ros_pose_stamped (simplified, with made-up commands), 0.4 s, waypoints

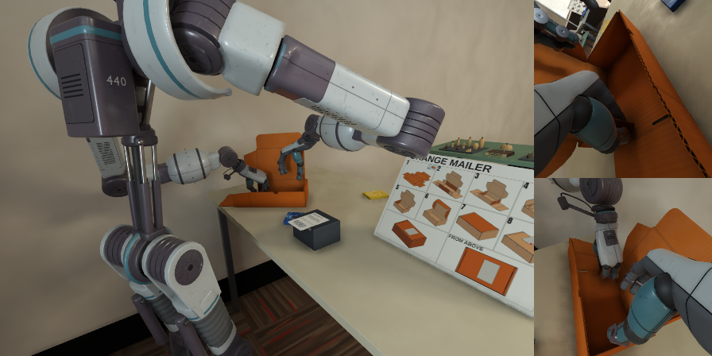R 595 -76 144, 6 12 -99, 30 94 13, 71, tips 22 14 154, 30 105 155, 6 107 155. L 602 106 23, 34 17 -92, -47 88 -1, 0, tips 20 -47 152, 26 -64 152, 6 -63 154. Base. Camera -433 -581 481, 82 50 -29, 50 -86 -9
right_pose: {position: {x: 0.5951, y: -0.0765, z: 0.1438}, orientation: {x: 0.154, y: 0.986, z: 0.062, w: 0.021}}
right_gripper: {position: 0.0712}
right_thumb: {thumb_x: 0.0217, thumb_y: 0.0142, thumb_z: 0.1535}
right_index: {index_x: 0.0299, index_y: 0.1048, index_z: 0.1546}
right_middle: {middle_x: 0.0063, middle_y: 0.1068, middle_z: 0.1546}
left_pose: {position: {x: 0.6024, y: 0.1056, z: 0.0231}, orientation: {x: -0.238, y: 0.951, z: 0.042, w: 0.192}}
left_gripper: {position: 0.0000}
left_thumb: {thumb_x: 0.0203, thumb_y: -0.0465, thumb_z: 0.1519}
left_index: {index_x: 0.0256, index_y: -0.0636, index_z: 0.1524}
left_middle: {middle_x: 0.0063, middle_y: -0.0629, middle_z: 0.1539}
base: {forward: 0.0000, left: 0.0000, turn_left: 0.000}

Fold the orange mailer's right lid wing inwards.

right_pose: {position: {x: 0.6188, y: -0.0428, z: 0.0855}, orientation: {x: 0.090, y: 0.996, z: 0.003, w: -0.002}}
right_gripper: {position: 0.0738}
right_thumb: {thumb_x: 0.0217, thumb_y: 0.0110, thumb_z: 0.1535}
right_index: {index_x: 0.0299, index_y: 0.1051, index_z: 0.1546}
right_middle: {middle_x: 0.0063, middle_y: 0.1051, middle_z: 0.1545}
left_pose: {position: {x: 0.6032, y: 0.1095, z: 0.0040}, orientation: {x: -0.236, y: 0.953, z: 0.047, w: 0.185}}
left_gripper: {position: 0.0005}
left_thumb: {thumb_x: 0.0250, thumb_y: -0.0743, thumb_z: 0.1405}
left_index: {index_x: 0.0284, index_y: -0.0480, index_z: 0.1458}
left_middle: {middle_x: 0.0068, middle_y: -0.0535, middle_z: 0.1490}
